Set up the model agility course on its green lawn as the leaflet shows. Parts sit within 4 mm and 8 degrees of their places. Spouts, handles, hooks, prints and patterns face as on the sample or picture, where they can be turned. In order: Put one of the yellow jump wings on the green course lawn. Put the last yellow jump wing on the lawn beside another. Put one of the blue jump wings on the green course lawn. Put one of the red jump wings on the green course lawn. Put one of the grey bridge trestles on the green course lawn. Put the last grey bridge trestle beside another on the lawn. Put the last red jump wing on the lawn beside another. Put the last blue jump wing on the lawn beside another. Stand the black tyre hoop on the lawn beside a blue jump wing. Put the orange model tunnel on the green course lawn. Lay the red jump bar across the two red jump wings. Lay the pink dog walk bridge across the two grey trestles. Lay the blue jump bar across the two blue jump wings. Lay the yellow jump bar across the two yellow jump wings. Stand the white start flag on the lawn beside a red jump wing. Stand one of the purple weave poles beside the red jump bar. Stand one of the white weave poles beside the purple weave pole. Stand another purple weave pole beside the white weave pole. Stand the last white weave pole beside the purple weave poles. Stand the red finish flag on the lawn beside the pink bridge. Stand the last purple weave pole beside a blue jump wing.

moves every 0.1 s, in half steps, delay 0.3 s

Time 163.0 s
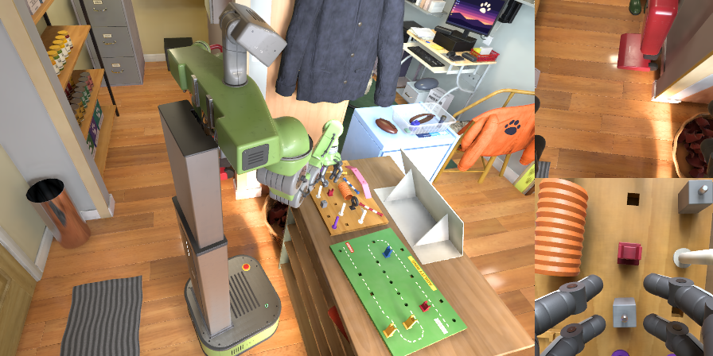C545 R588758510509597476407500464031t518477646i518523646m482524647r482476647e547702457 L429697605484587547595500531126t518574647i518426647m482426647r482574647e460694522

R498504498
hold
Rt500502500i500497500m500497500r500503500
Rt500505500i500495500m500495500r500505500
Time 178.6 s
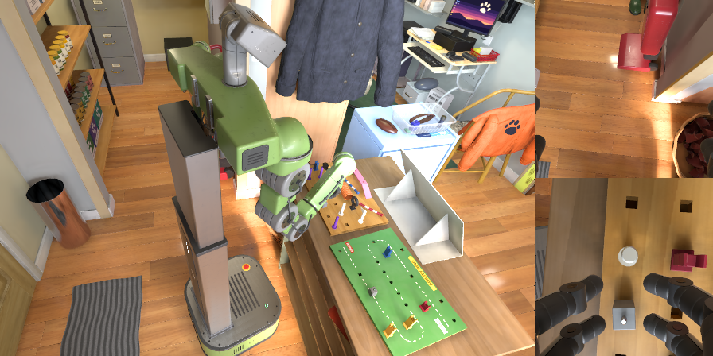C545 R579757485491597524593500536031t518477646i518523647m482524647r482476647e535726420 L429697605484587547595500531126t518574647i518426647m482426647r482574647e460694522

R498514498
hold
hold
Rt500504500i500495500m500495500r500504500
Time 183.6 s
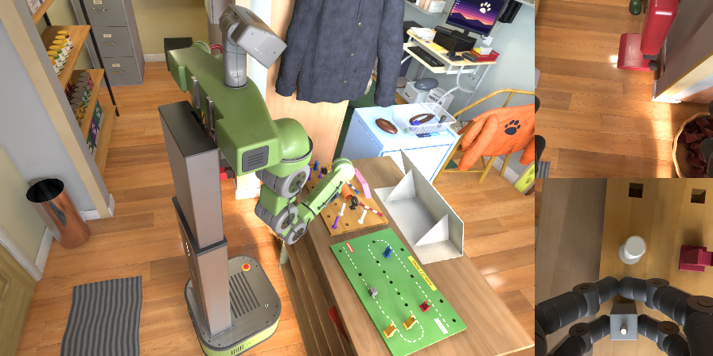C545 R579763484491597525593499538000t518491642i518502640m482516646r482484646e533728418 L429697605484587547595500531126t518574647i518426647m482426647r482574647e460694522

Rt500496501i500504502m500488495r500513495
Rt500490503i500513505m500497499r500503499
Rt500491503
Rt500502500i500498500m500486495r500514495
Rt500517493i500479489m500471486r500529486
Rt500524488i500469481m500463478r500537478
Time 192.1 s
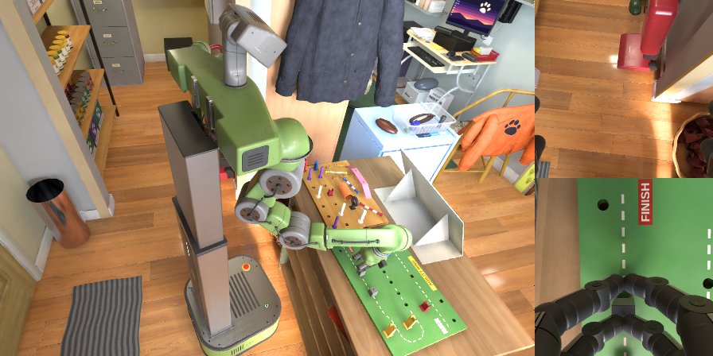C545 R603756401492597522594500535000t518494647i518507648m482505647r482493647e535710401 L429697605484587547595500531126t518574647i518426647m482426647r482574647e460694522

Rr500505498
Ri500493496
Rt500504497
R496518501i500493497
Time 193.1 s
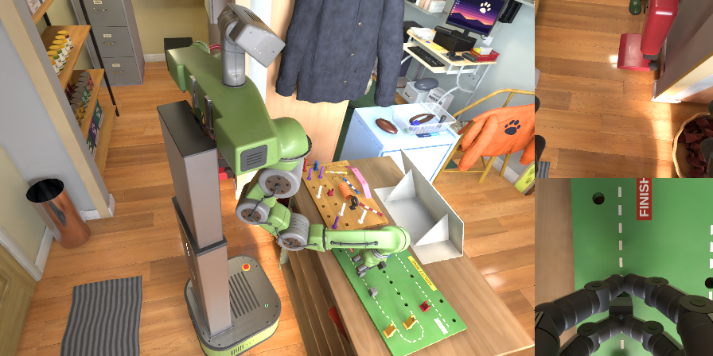C545 R604758400493597521594499535000t518494646i518506647m482504645r482491645e535713401 L429697605485587547595500531126t518574647i518426647m482426647r482574647e460694522

R494522499
R494504499
R496482501i500495498
R501456506504494503500
R506438511504486503500t500502499i500496498m500496498r500502499
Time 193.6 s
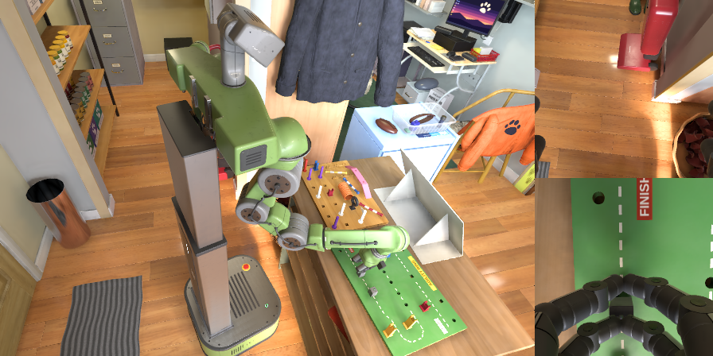C545 R604758400493598521594499535000t518494646i518506647m482504645r482491645e535713402 L429697605485587547595500531126t518574647i518426647m482426647r482574647e460694522

R515440521502474502500t500496500i500503500m500504500r500497500
R520456527502466502500t500489500i500511500m500512500r500491500
R524474530504462503500t500486500i500515500m500515500r500489501
R524486528504462503500t500490500i500512500
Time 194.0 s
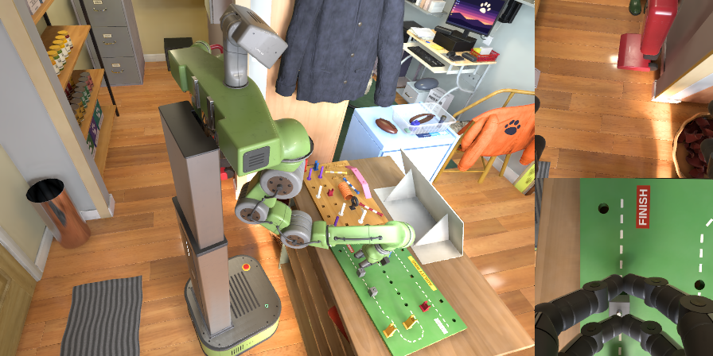C545 R604751402490597522592500539000t518493646i518506647m482503646r482492646e536707401 L430697605484587547595500531126t518574647i518426647m482426647r482574647e460694522

R524494528504464503500t500496500i500506500
R524496528502464502500i500501500
R524498530502462502500t500501500
R524498530502462500500
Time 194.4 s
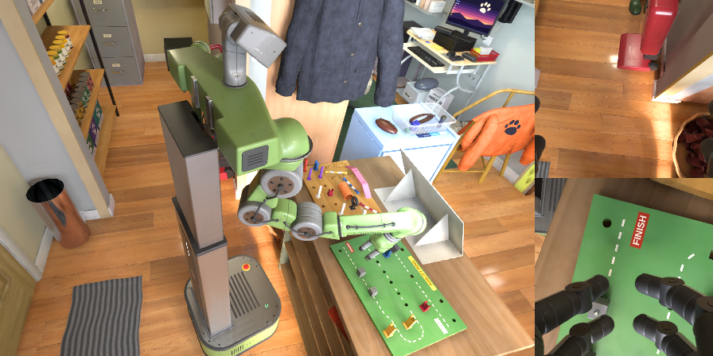C545 R609744408483596520579501562023t518480646i518519647m482517646r482483646e544698402 L429697605484587547595500531126t518574647i518426647m482426647r482574647e460694522

R522500530504462501500t500501500
R522498530504464503500i500499500
R520498529502464502500t500501500m500499500r500501500
R520498527502462500500i500499500
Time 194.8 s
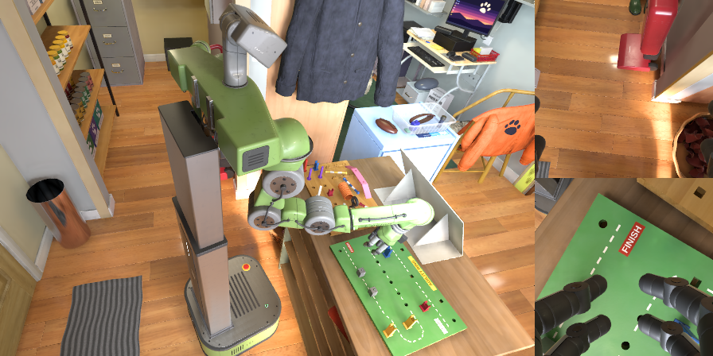C545 R614744414476596515559502581024t518480646i518520647m482519646r482481647e552693405 L429697605484587547595500531126t518574647i518426647m482426647r482574647e460694522

R518500529502462500500
R516498529502464502500
R516498529500464502500
R516498529502462502500
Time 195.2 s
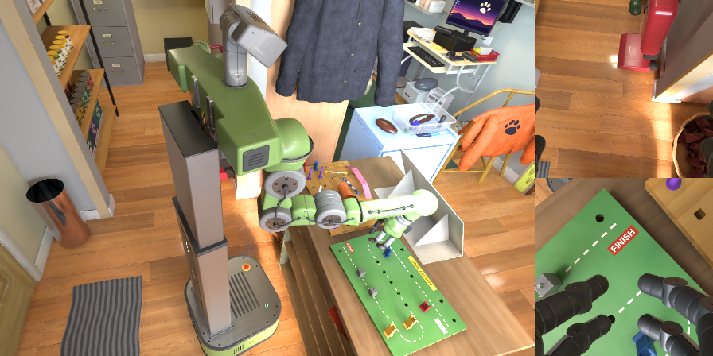C545 R618744421470595510535501594022t518481646i518519646m482519646r482481647e560689408 L429697605484587547595500531126t518574647i518426647m482426647r482574647e460694522

R513500530502462502500
R511498530500462502500
R510498528500464502500
R510498528500464502500e520494527
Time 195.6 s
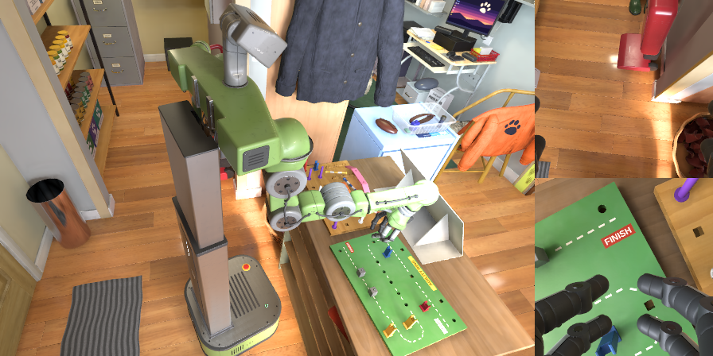C545 R622744427467594501508501600021t518481646i518519646m482518646r482482647e566685413 L429697605484587547595500531126t518574647i518426647m482426647r482574647e460694522

R509500530500462502500e518500527
R507498530500462502500e514502529 Le500500502
R507498530500462502500e512498528 Le500496500
R505498529500462502500e510496528 Le500496498
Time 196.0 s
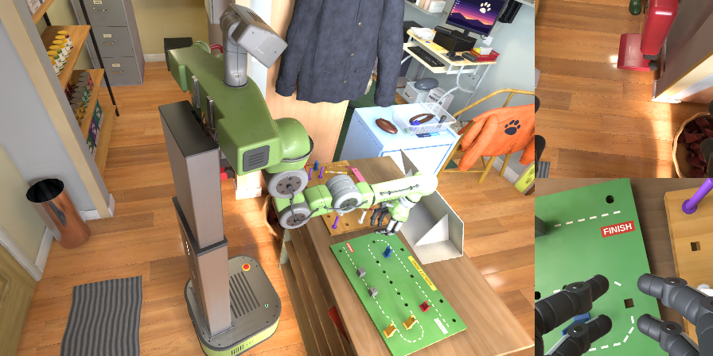C545 R624744433466594492481502598021t518481646i518519646m482518646r482482647e571682418 L429697605484587547595500531126t518574647i518426647m482426647r482574647e460694522

R504498527500464502500
R504498527500464502500
R503500529500462502500
R501500529498462502500
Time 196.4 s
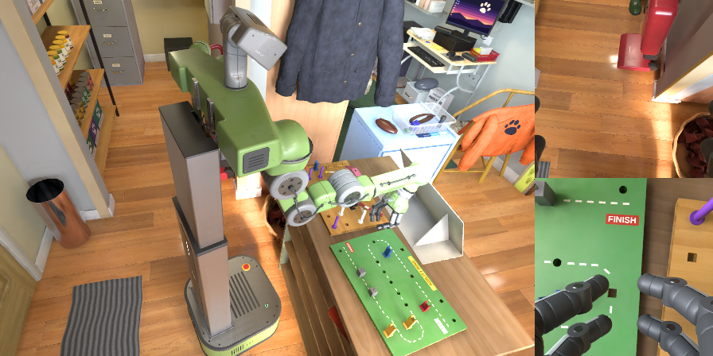C545 R626744440467593482455501589021t518481646i518519646m482518646r482482647e574681424 L429697605484587547595500531126t518574647i518426647m482426647r482574647e460694522

R500498528498464502500
R498498528498464502500
R498498526498462502500
R498498526500462502500
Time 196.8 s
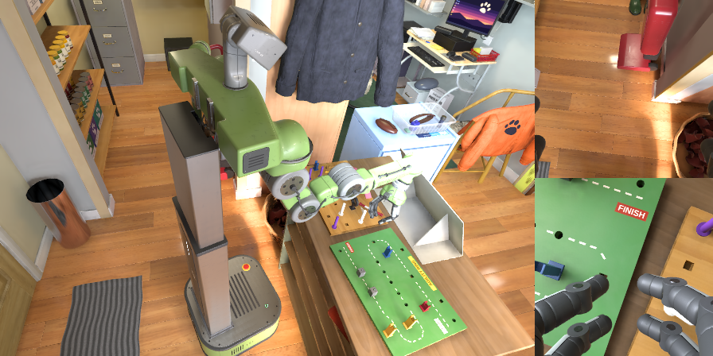C545 R627744446472592472432501573021t518481646i518519646m482518646r482482647e575680430 L429697605484587547595500531126t518574647i518426647m482426647r482574647e460694522

R496500526500462502500
R494500525498462500500
R494498527498464500500
R492498527498464502500
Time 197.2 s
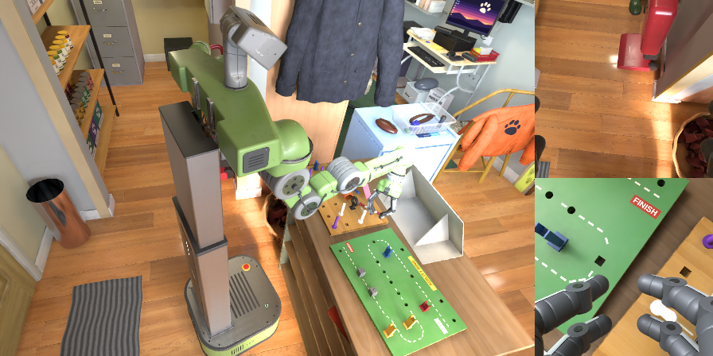C545 R627743452479591464415501552021t518481646i518519646m482518646r482482647e573678436 L429697605484587547595500531126t518574647i518426647m482426647r482574647e460694522

R492498527498462502500
R490500525498462500500
R490500525498462500500
R488498524496462499500
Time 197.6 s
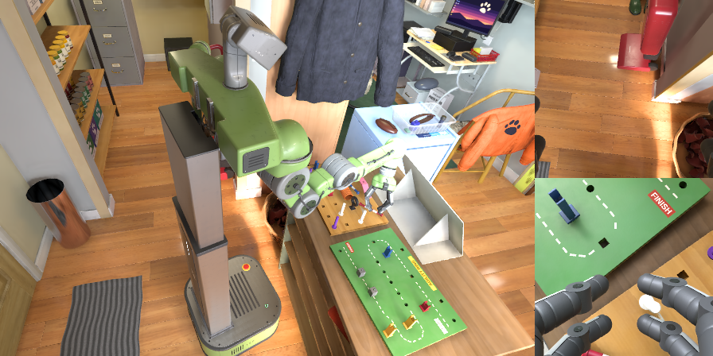C545 R626743458489590458404501528021t518481646i518519646m482518646r482482647e570678440 L429697605484587547595500531126t518574647i518426647m482426647r482574647e460694522

R488498524496464499500
R486498524498464500500
R486498526498462500500
R484500524498462500500
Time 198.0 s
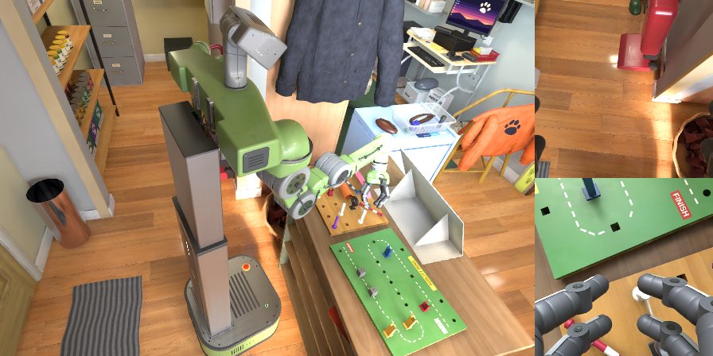C545 R625743464501589455400501500021t518481646i518519646m482518646r482482647e565679443 L429697605484587547595500531126t518574647i518426647m482426647r482574647e460694522

R484500524498464500500
R482500523498464498500
R482498523498462498500
R482498523496462497500
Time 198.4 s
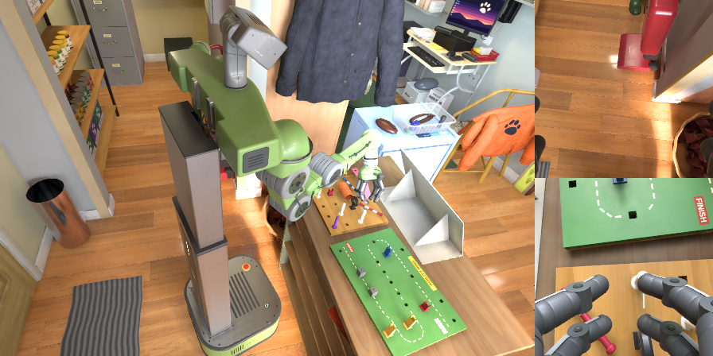C545 R622743469514588455404501473021t518481646i518519646m482518646r482482647e559681443 L429697605484587547595500531126t518574647i518426647m482426647r482574647e460694522

R480498523496462499500
R478500523498464500500
R478498523498464498500
R476498523498462498500
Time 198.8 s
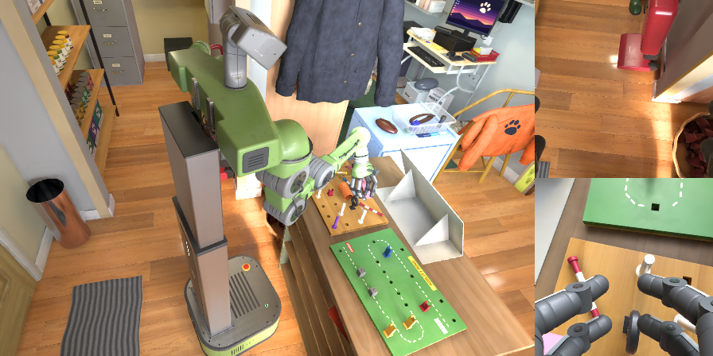C545 R619743475527587459415501448021t518481646i518519646m482518646r482482647e552683442 L429697605484587547595500531126t518574647i518426647m482426647r482574647e460694522

R476498523498462498500
R474500522498462498500
R474500522500462498500
R477500519500468498500
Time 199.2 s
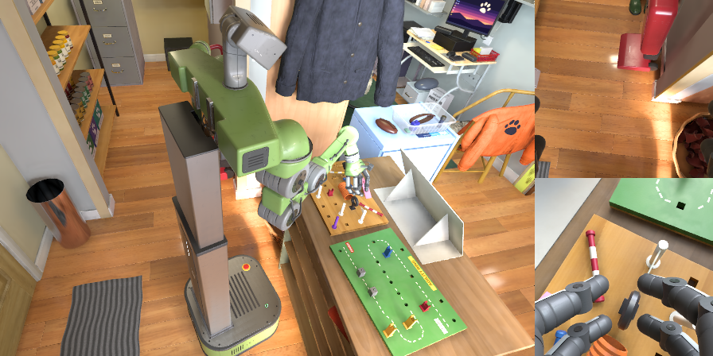C545 R615743481538586466432501427021t518481646i518519646m482518646r482482647e545685440 L429697605484587547595500531126t518574647i518426647m482426647r482574647e460694522

hold
R496498499500496500500
hold
R500500498
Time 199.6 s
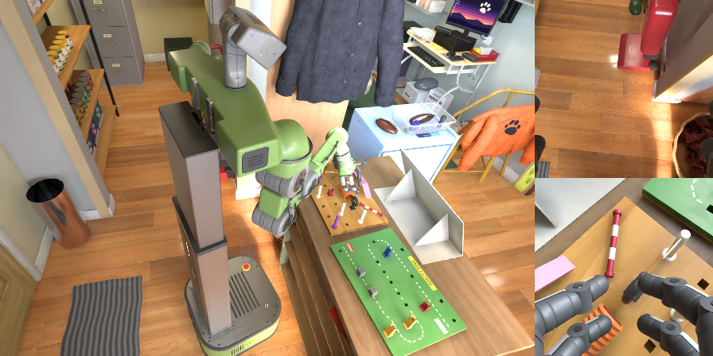C545 R610743486547585477454501411021t518481646i518519646m482518646r482482647e539687435 L429697605484587547595500531126t518574647i518426647m482426647r482574647e460694522

hold
hold
R487498506500484498500
R475498516498470498500
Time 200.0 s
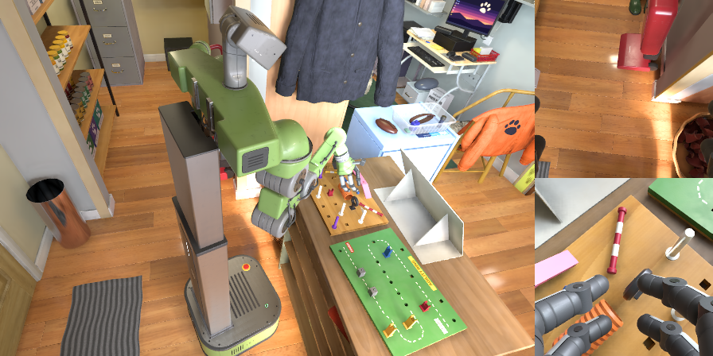C545 R610743486547585477455501411021t518481646i518519646m482518646r482482647e539688435 L429697605484587547595500531126t518574647i518426647m482426647r482574647e460694522

R470498522498462498500
R470498522501462496500
R470500522501462496500
R472504522500462498500
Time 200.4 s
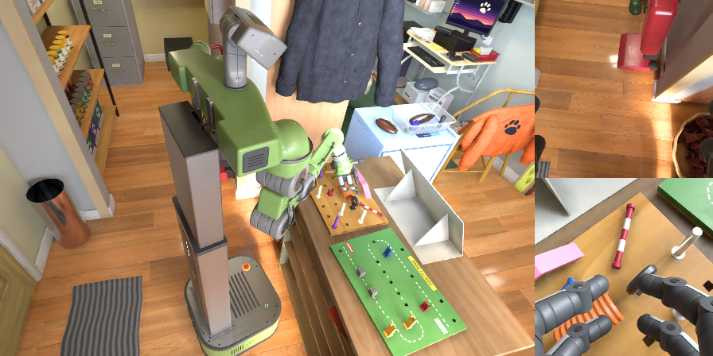C545 R607743488550585482465501406021t518481646i518519646m482518646r482482647e536688433 L429697605484587547595500531126t518574647i518426647m482426647r482574647e460694522

R472508522498462498500
R473514520499462496500
R473528520501464496500
R473542520500466498500
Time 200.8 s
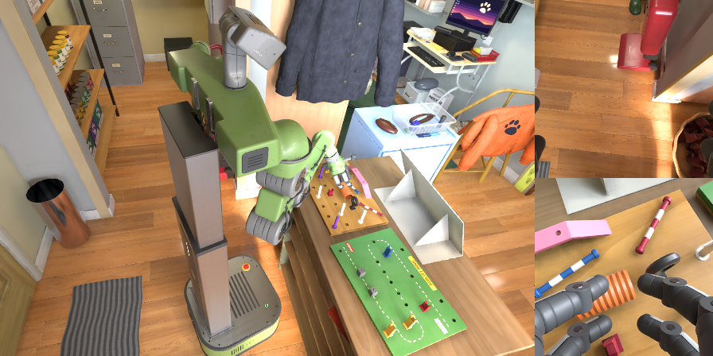C545 R601743494555583496492501400021t518481646i518519646m482518646r482482647e531691428 L429697605484587547595500531126t518574647i518426647m482426647r482574647e460694522

R480552513500474500500
R489550506500484500500
R496532501
hold
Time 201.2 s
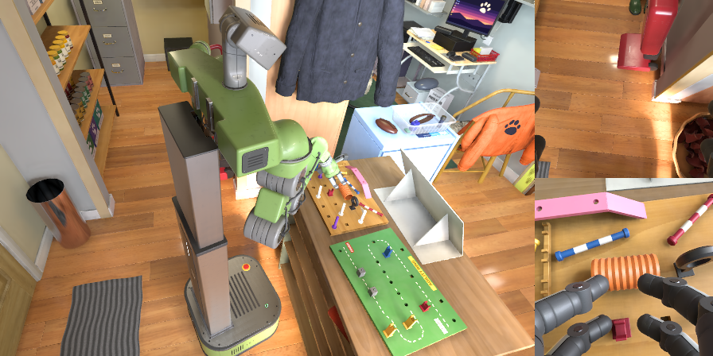C545 R596749499556582510518500402021t518481646i518519646m482518646r482482647e528695423 L429697605484587547595500531126t518574647i518426647m482426647r482574647e460694522

R498500498
hold
R498502498
R499512496
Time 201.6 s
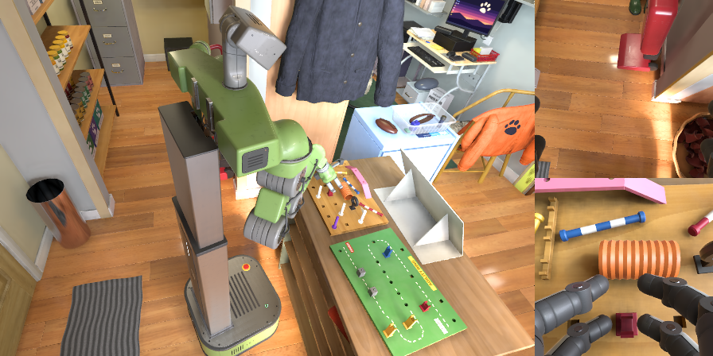C545 R594756501555582514525500403021t518481646i518519646m482518646r482482647e527698422 L429697605484587547595500531126t518574647i518426647m482426647r482574647e460694522

R499526494502500498500
R499532494
R499532496
R500518498
hold
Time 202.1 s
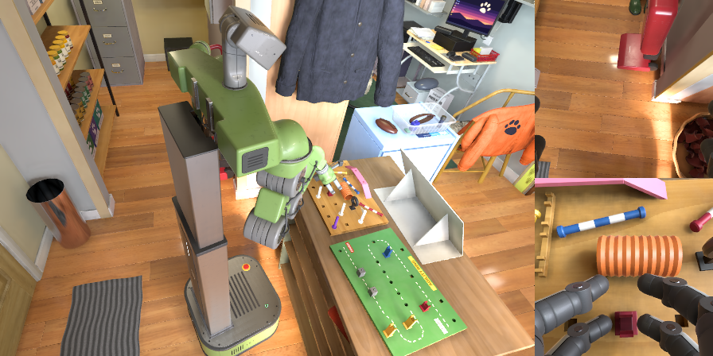C545 R594759500556582514525500403021t518481646i518519646m482518646r482482647e527699421 L429697605484587547595500531126t518574647i518426647m482426647r482574647e460694522

Re498514498 Le500498500
Rt500502500i500498500m500498500r500503500
R499500496t500504500i500495500m500496500r500505500
Rm500496500r500505500
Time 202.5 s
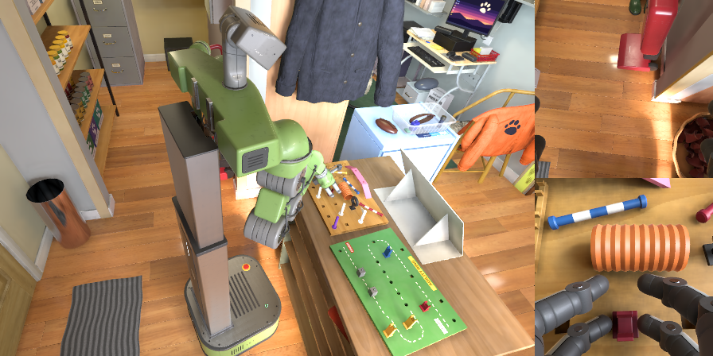C545 R594763500556582515525500403021t518481646i518519646m482518646r482482647e527701421 L429697605484587547595500531126t518574647i518426647m482426647r482574647e460694522

Rt500504500i500495500m500496500r500505500
Rt500504500i500495500m500496500r500505500
Rt500504500i500495500m500496500r500505500
Rt500504500i500495500m500501500r500501499
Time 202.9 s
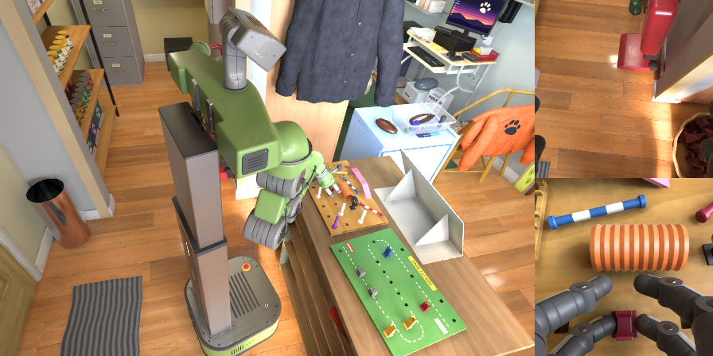C545 R594763500556582515525500403014t518485646i518515646m482515646r482486647e527703421 L429697605484587547595500531126t518574647i518426647m482426647r482574647e461694522

Rt500504500i500495500m500501500r500500499
Rt500504500i500495500
Rt500504501i500496500
Ri500499500m500499500r500501500
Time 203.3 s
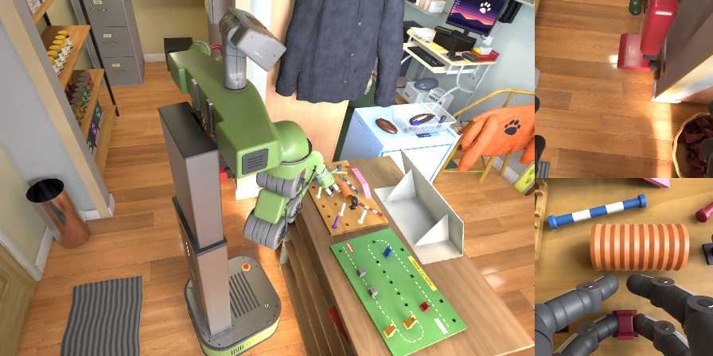C545 R594763500556582515525500403004t518489646i518510647m482514647r482488647e527703421 L429697605484587547595500531126t518574647i518426647m482426647r482574647e461694522

Rt500506497i500490495m500489496r500511496
Rt500508495i500486493m500485494r500515494
Rt500501498i500495497m500495498r500505498
Ri500496498
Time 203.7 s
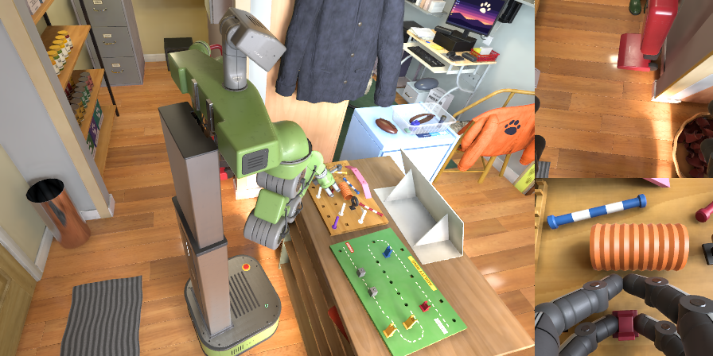C545 R594763500556582515525500403000t518493647i518507647m482515647r482488647e527703421 L429697605484587547595500531126t518574647i518426647m482426647r482574647e461694522

hold
hold
R500480498
R500458498
R503430494t500502499
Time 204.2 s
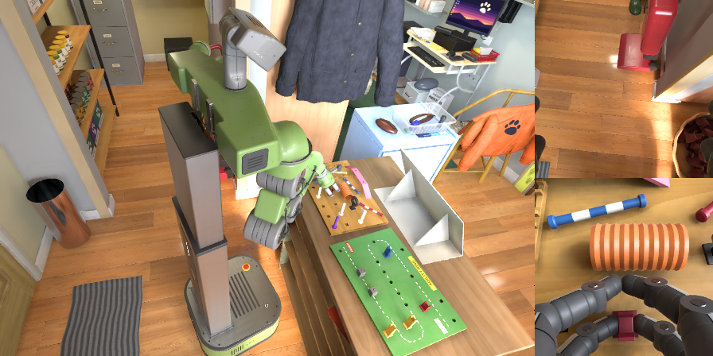C545 R594763500556582515525500403000t518492646i518505646m482513646r482489646e527703421 L429697605484587547595500531126t518574647i518426647m482426647r482574647e461694522

R506412487500504500500
R514404474500508500500
R525408457500514502500
R536422439500520502500
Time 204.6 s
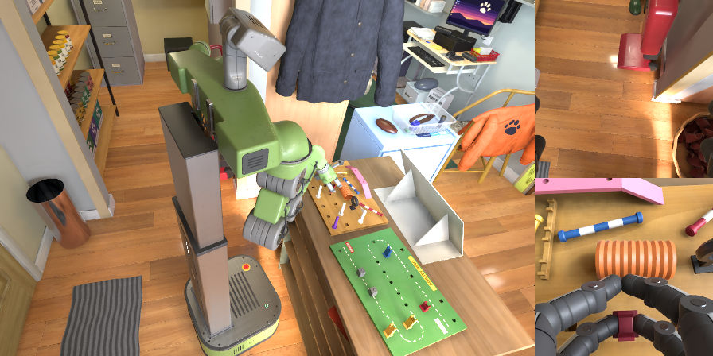C545 R594753499556581515525501403000t518492646i518505646m482513646r482489646e526700420 L429697605484587547595500531126t518574647i518426647m482426647r482574647e461694522

R547442424498526500500
R552468413498528500500
R555488410498530500500
R558504406498532500500
